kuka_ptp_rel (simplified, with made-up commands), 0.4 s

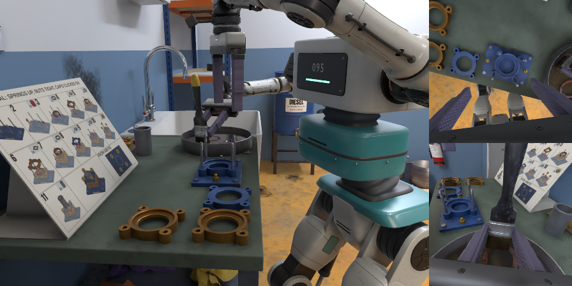R joints 113 125 -123 135 -63 37 -50, 371 -296 73, 67 60 -43, 66 -75 -4, 50. L joints 117 2 -85 84 -63 98 -95, 368 -61 204, 0 0 -100, 0 -100 0, 128. Torso joints 304. Base. Camera 648 726 331, -28 -92 -27, -95 30 -2

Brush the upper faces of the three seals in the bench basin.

R: PTP_REL {A1 2.18, A2 -2.33, A3 -0.88, A4 -4.47, A5 1.45, A6 0.00, A7 -5.22}
R: GRIP(39.7)
L: PTP_REL {A1 -0.02, A2 -0.06, A3 -0.03, A4 -0.08, A5 -0.01, A6 0.00, A7 -0.03}
